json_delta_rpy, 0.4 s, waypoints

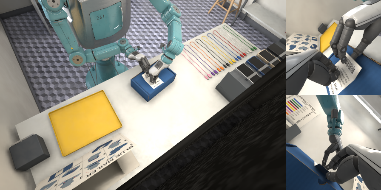R 487 34 98, 81 -1 -59, 59 -1 81, 16, tips 13 30 125, 21 62 125, 4 62 125. L 549 36 86, 6 -1 -100, -3 100 -1, 0, tips 13 -43 122, 22 -47 124, 3 -49 124. Base. Camera 928 -397 890, -36 34 -87, 61 79 6

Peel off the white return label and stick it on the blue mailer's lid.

{"right": {"position": {"x": -13.9, "y": -29.4, "z": 9.3}, "rotation": {"roll": 0.1, "pitch": 5.8, "yaw": 12.8}, "grip": 0.16, "thumb": {"thumb_x": 0.6, "thumb_y": 1.9, "thumb_z": -0.6}, "index": {"index_x": 0.0, "index_y": -0.5, "index_z": 0.1}, "middle": {"middle_x": 0.4, "middle_y": -1.5, "middle_z": -0.2}}, "left": {"position": {"x": 1.1, "y": 2.9, "z": -7.1}, "rotation": {"roll": 0.1, "pitch": -0.4, "yaw": 0.6}, "thumb": {"thumb_x": 5.0, "thumb_y": -24.1, "thumb_z": -11.4}, "index": {"index_x": -1.8, "index_y": 14.2, "index_z": -7.4}, "middle": {"middle_x": 1.4, "middle_y": 7.6, "middle_z": -3.7}}, "base": {"forward": 0.3, "left": 0.4, "turn_left": 0.0}}
